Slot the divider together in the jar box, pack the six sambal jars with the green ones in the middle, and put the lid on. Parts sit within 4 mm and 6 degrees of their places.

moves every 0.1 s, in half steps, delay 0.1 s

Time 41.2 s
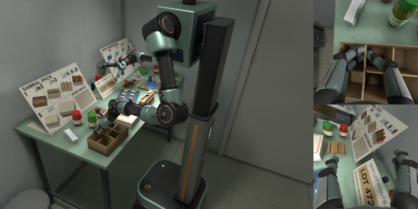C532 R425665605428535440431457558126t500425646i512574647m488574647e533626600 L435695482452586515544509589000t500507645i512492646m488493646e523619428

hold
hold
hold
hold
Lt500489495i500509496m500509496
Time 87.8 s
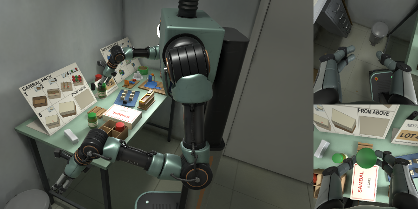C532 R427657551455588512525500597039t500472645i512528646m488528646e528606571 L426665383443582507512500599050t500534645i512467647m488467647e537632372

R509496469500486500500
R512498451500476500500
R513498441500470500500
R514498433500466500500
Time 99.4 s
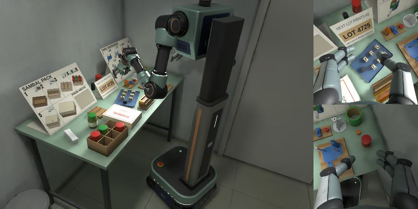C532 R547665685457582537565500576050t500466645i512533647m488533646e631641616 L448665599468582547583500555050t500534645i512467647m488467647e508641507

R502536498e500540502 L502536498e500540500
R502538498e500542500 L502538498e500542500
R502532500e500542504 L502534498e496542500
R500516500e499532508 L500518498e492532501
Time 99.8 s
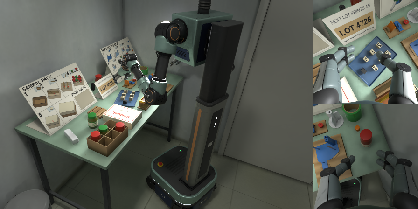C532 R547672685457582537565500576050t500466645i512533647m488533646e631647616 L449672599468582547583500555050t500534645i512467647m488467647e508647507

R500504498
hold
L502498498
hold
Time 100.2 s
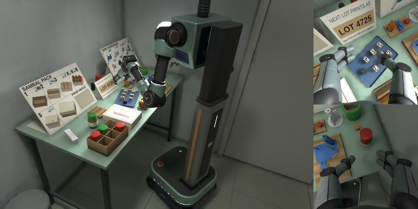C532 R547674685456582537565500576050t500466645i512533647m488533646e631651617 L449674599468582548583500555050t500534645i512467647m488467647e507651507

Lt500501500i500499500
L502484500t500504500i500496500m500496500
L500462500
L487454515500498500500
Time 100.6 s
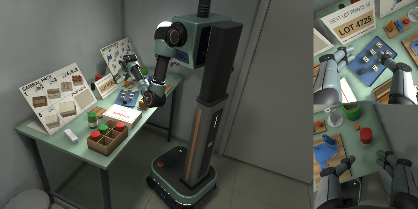C532 R547674685456582537565500576050t500466645i512533647m488533646e631651616 L449670599468582548583500556054t500536645i512465647m488465647e505651507

L464458539500494500500t500502500i500498500
L446472562500492500500
L437488573498490500500
L433498576498488498500
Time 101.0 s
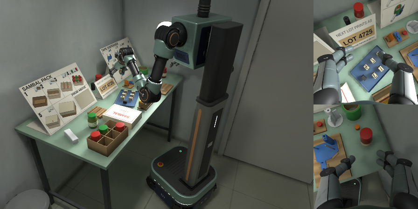C532 R547674685457582537565500576050t500466645i512533647m488533646e631651616 L438664611466582545580500560058t500538645i512463646m488463647e499653527

L433500574500488500500
L433500574500490500500
L435504575498490498500
L435508573496488498500
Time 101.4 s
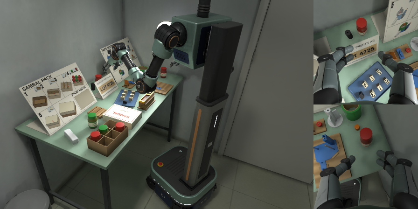C532 R547674685456582537565500576050t500466645i512533647m488533646e631651616 L423665627464584541575500566058t500538645i512463646m488463647e492649548

L433512574496488498500
L433514574496490498500
L433516572496490496500
L438520565496490496500
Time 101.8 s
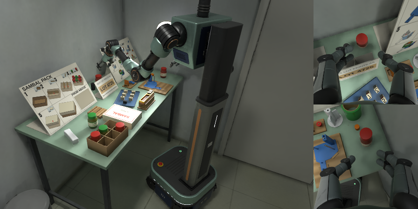C532 R547674685457582537565500576050t500466645i512533647m488533646e631651616 L409669644464586535570500572058t500538645i512463646m488463647e482638566

L447528558496490498500
L462534541498492498500
L482536519
L494530501
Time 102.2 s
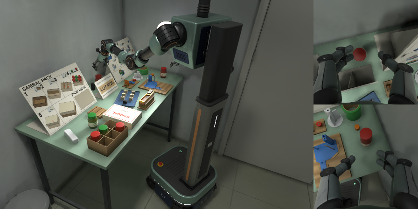C532 R547674686457582537565500576050t500466645i512533647m488533646e631651616 L401676653464588532566500575058t500538645i512463646m488463647e476626575

hold
L500502496
hold
hold
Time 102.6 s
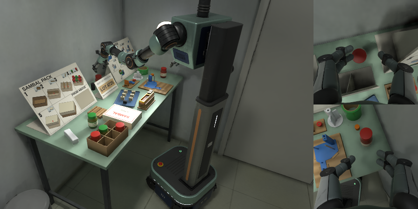C532 R547674685456582537565500576050t500466645i512533647m488533646e632651616 L400678653464587532566500575058t500538645i512463646m488463647e476626575

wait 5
L502496498
hold
hold
hold
L494506481
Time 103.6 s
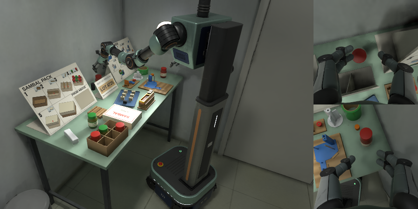C532 R547674685456582537565500576050t500466645i512533647m488533646e631651616 L401678653464587532566500575058t500538645i512463646m488463647e476626575

L489516465
L493534471
L497550486
L500546496
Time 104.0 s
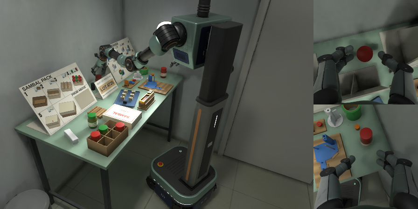C532 R547674685456582537565500576050t500466645i512533647m488533646e632651616 L399685648464588532566500575058t500538645i512463646m488463647e475629572

L502534500
L502516500
hold
hold
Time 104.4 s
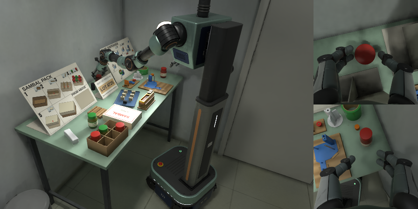C532 R547674685456582537565500576050t500466645i512533647m488533646e631651616 L399690648464587532566500575058t500538645i512463646m488463647e475628572

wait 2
Lt500496500i500504500m500504500
Lt500495500i500505500m500505500
hold
Lt500495500i500505500m500505500
Lt500495500i500505500m500505500
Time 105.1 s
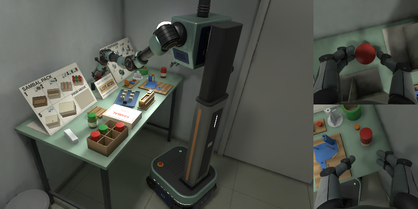C532 R547674685456582537565500576050t500466645i512533647m488533646e631651616 L399690648464587532566500575049t500534645i512467647m488467647e475628572

Lt500495500i500505500m500505500
Lt500495500i500505500m500505500
Lt500499500i500501500m500501500
L502500498t500491497i500507498m500507498
Lt500482494i500513496m500514496
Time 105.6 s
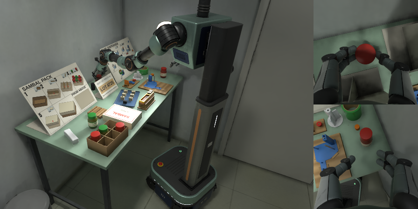C532 R547674685456582537565500576050t500466645i512533647m488533646e631651616 L399690648464587532566500575043t500530646i512471647m488470647e475628572

Lt500476491i500518494m500519494
Lt500477492m500518495
Lt500477492i500518495m500519495
hold
L500494498
L500476498
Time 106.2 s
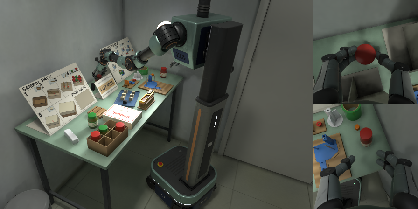C532 R547674685456582537565500576050t500466645i512533647m488533646e631651616 L399690648464588532566500575039t500528645i512473646m488472646e475628572

L500452498
L502426498
L502408498
L502394498
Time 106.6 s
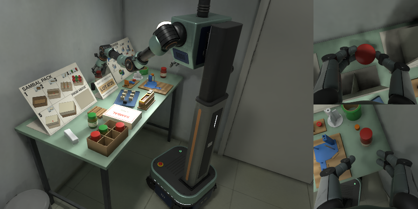C532 R547674685456582537565500576050t500466645i512533647m488533646e632651616 L399677648464587532566500575039t500528645i512473646m488472646e475629571

L507392493
L522404478498504500500
L540416461498506500500
L555436443500508500500
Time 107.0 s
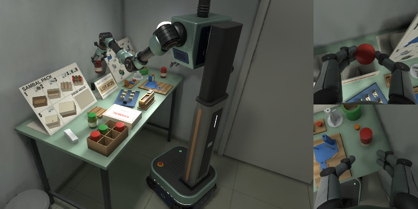C532 R547674686457582537565500576050t500466645i512533647m488533646e632651616 L403656644464587532567500574039t500528645i512473646m488472646e476631570

L566454432500510500500
L573474424500514500500
L575490422500514498500
L573508426498512498500
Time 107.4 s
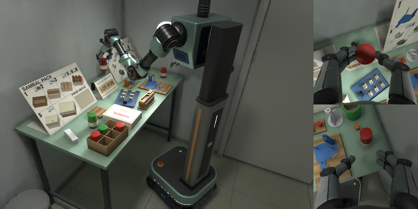C532 R547674685456582537565500576050t500466645i512533647m488533646e632651616 L418650629467587536574500568039t500528645i512473646m488472646e481641557

L570522432498512500500
L559530445500510498500
L550530454500506498500
L535522467
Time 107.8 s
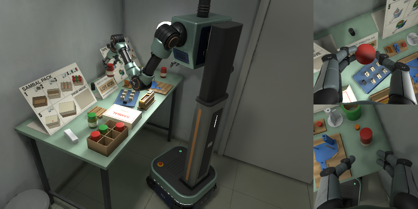C532 R547674685456582537565500576050t500466645i512533647m488533646e631651616 L430655617469587538578500562039t500528645i512473646m488472646e489649543

L526516478
L513508489500502500500
hold
hold
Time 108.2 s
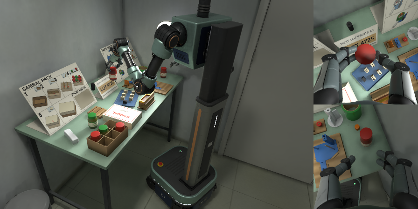C532 R547674685456582537565500576050t500466645i512533647m488533646e631651616 L434658614470587538579500562039t500528645i512473646m488472646e491650539

hold
B499500504
B494499514
L502496496 B488499529
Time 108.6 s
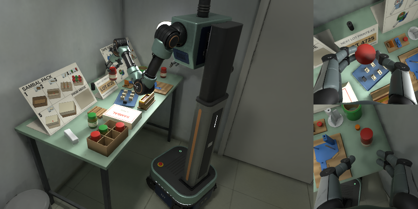C532 R545674685456582536563500577050t500466645i512533647m488533646e631651617 L433658611469587538578500563039t500528645i512473646m488472646e492650537

L505494494500500500500 B482498544
B477497556
B473496565
B471495572
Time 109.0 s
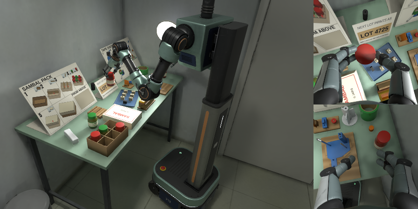C532 R533674672451582529550500586050t500466645i512533647m488533646e628651619 L434657582464588532567500574039t500528645i512473646m488472646e503650518

B471495573
B472496570
B474496564
R502498500 B479497553
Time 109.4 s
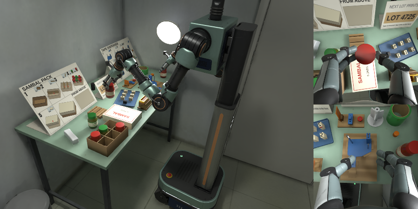C532 R520674654446582518532500595050t500466645i512533647m488533646e623651621 L441657545458587524550500587039t500528645i512473646m488472646e522650497

B484498541
B490499525
B495499512
hold
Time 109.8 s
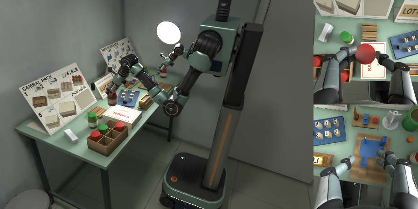C532 R515674645444582514523500597050t500466645i512533647m488533646e621651622 L447657530456587520542500591039t500528645i512473646m488472646e532650490

hold
hold
hold
hold
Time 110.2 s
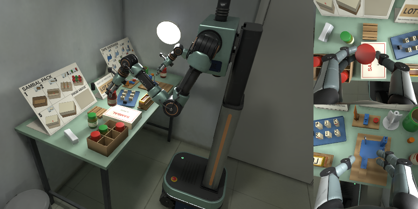C532 R515674646444582514523500597050t500466645i512533647m488533646e622651623 L446658531456588520542500591039t500528645i512473646m488472646e531650490

hold
hold
hold
L502496482500494500500
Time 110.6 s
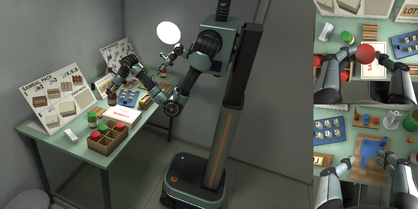C532 R515674646444582514523500597050t500466645i512533647m488533646e622651623 L446658531456588520542500591039t500528645i512473646m488472646e532650490

L504496460500486500500
L503498438500476500500
L503500420500470500500
L502502410500468498500
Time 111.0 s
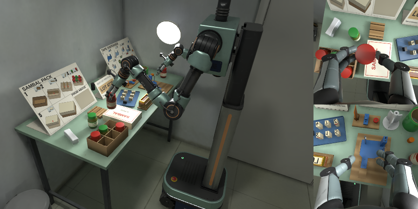C532 R515674646444582513523500597050t500466645i512533647m488533646e622651623 L446658518454588513527500596039t500528645i512473646m488472646e532648476

L502502408500466498500
L502504406500464500500
L502504406498464500500
L502506408498464498500
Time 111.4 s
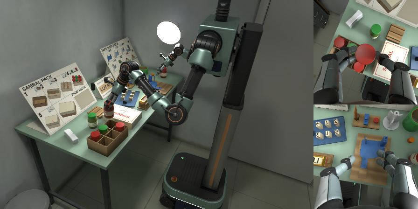C532 R515674646444582513523500597050t500466645i512533647m488533646e622651623 L446659498453588500501501600039t500528645i512473646m488472646e532638452

L502508408500466498500
L502510410500466500500
L502510412500466500500
L503510426500472498500
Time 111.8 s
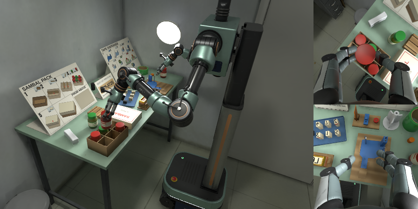C532 R515674645444582514523500597050t500466645i512533647m488533646e622651623 L446662478455588488476500597039t500528645i512473646m488472646e532621434

L501508438498476498500
L502506454498482500500
L503502470500488500500
L503498484500494500500
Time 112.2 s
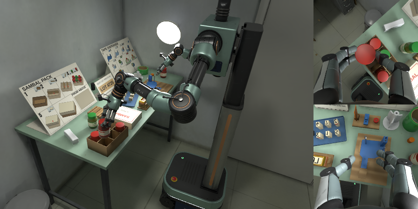C532 R515674646444582514523500597050t500466645i512533647m488533646e622651623 L446664467458589482463501593039t500528645i512473646m488472646e532610427

hold
hold
L504496502
hold
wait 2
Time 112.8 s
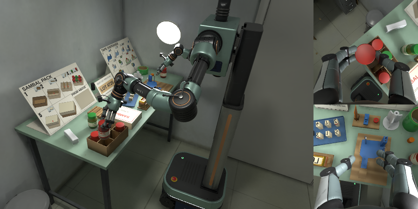C532 R515674646444582514523500597050t500466645i512533647m488533646e622651623 L446664467458589482462501593039t500528645i512473646m488472646e532609427

L504496502
hold
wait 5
L502516500502500498500
L502534502505500494500
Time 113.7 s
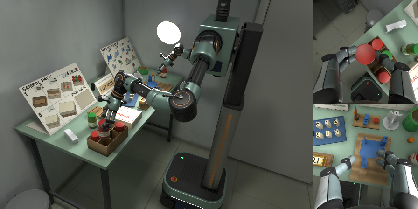C532 R515674646444582514523500597050t500466645i512533647m488533646e622651623 L446664467458589482462501593039t500528645i512473646m488472646e532609427

L502540502
L502536500
L504542500
L504550502
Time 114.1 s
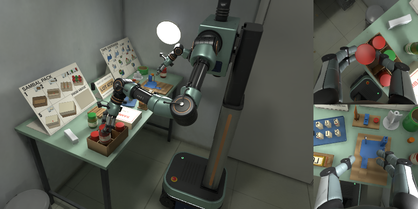C532 R515674646444582514523500597050t500466645i512533647m488533646e622651623 L446672467460590483462500593039t500528645i512473646m488472646e534618431

L504556500
L502554500
L502542500
L502526502
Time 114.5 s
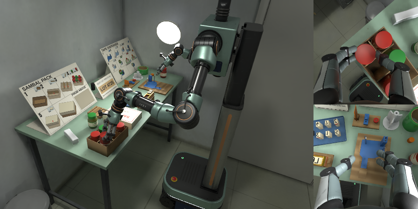C532 R515674646444582514523500597050t500466645i512533647m488533646e622651623 L446686467460590483462500593039t500528645i512473646m488472646e539630439

L504512502
L504502500
hold
hold
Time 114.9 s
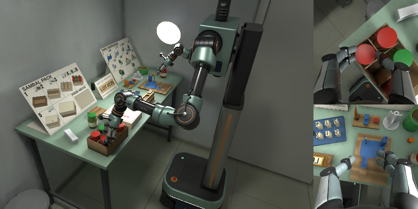C532 R515674646444582514523500597050t500466645i512533647m488533646e622651623 L446689467460590483462500593039t500528645i512473646m488472646e540631440

hold
Lt500488497i500509498m500510498
Lt500501500i500501500m500501500
Lt500502500i500499500m500499500
Lt500502500i500497500m500497500
Lt500502500i500496500m500496500
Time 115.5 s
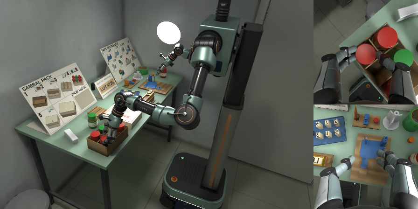C532 R515674646444582514523500597050t500466645i512533647m488533646e622651623 L446689467460590483462500593044t500531645i512471646m488470646e540631440

L500498500t500506500i500493500m500493500
Lt500507500m500492500
Lt500505500i500495500
Lm500494500
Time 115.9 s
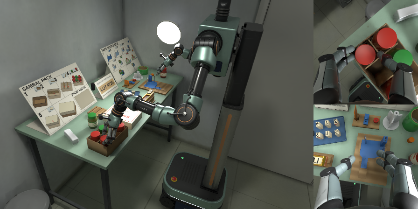C532 R515674646444582514523500597050t500466645i512533647m488533646e622651623 L446689467460590483462500593056t500537645i512465646m488464646e540632440

hold
L504484500m500499500
L504460500m500501500
L495440516500502502500m500502500
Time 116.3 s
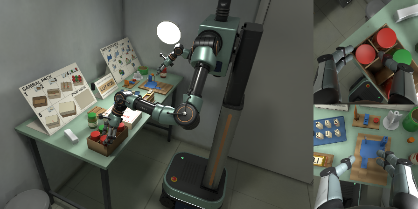C532 R515674646444582514523500597050t500466645i512533647m488533646e622651623 L446685467460590483462500593058t500538645i512464646m488461646e539629438

L478436540500506504500
L464448565497510508500
L454470584497514510500
L451488594497516510500
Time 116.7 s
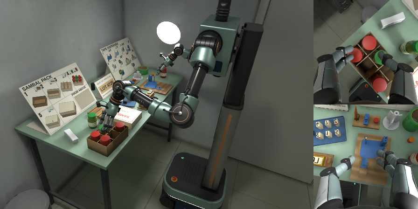C532 R515674646444582514523500597050t500466645i512533647m488533646e621651622 L439675480455588485469500595058t500538645i512464646m488463646e534637450

L449496596497516510500
L450500592497516506500
L450504594500516502500
L450506590500516498500
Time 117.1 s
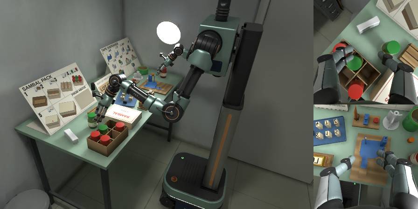C532 R515674646444582514523500597050t500466645i512533647m488533646e622651622 L428675500450586490481500598057t500538645i512464646m488463646e527647476

L452508586500516496500
L462508571502512496500
L471506552502510496500
L486502527
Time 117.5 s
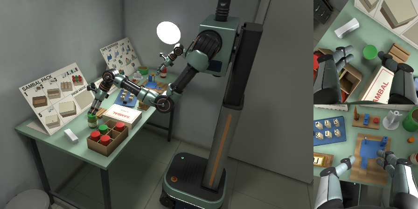C532 R515674646444582514523500597050t500466645i512533647m488533646e622651623 L419678516453588496490500600057t500538645i512464646m488463646e519645492

L497498510
L502498502
hold
hold
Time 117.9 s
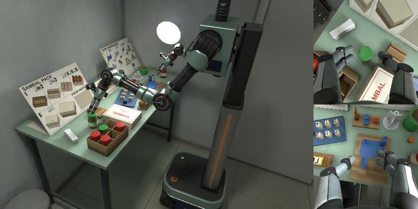C532 R515674646444582514523500597050t500466645i512533647m488533646e622651623 L418678518453588496491500600057t500538645i512464646m488463646e519644494

hold
hold
L500498498
L500498496
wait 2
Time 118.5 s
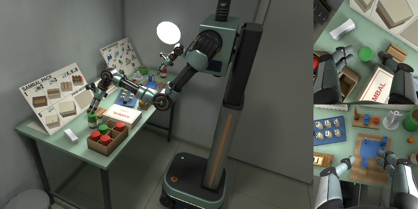C532 R515674646444582514523500597050t500466645i512533647m488533646e622651623 L418678517453588496491500600057t500538645i512464646m488463646e519644494

hold
L502498500
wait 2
L502514500
L502532500
L502544500
L502544500
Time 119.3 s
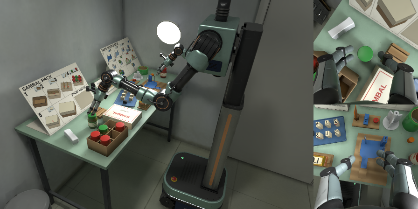C532 R515674646444582514523500597050t500466645i512533647m488533646e622651623 L418683517453588496491500600057t500538645i512464646m488463646e520645494

L502538500
L502526498
L502512498
hold
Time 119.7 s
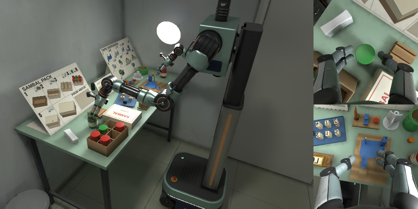C532 R515674646444582514523500597050t500466645i512533647m488533646e622651623 L418690518453588496491500600057t500538645i512464646m488463646e521645494

hold
L502498500
L502498500500502500500
hold
hold
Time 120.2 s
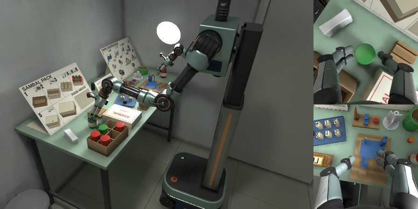C532 R515674646444582514523500597050t500466645i512533647m488533646e622651623 L418690518453588496492500600057t500538645i512464646m488463646e521645494

Lt500496500i500504500m500504500
Li500505500m500505500
Lt500495500
Lt500496500i500505500m500505500
Lt500496500i500505500m500505500
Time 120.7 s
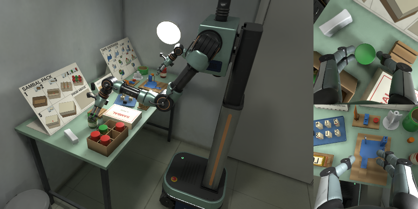C532 R515674646444582514523500597050t500466645i512533647m488533646e622651623 L418690518453588496492500600048t500533645i512468646m488467646e521645494

Lt500496500m500505500
Lt500496500i500505500m500505500
Lt500501500i500500501m500501500
Lt500492499i500506499m500506499
Lt500483495i500513496m500513496
Lt500476492i500518494m500518495
Lm500518495
L502498498t500476492i500518495m500519495
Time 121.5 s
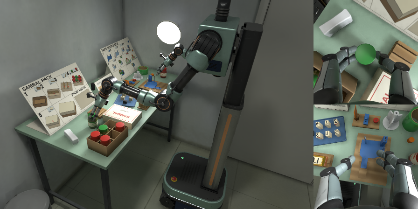C532 R515674646444582514523500597050t500466645i512533647m488533646e622651623 L418690518453588496492500600039t500529645i512473646m488472646e521645494

hold
L502494498
L502476498t500477492
L502452500
L500424500
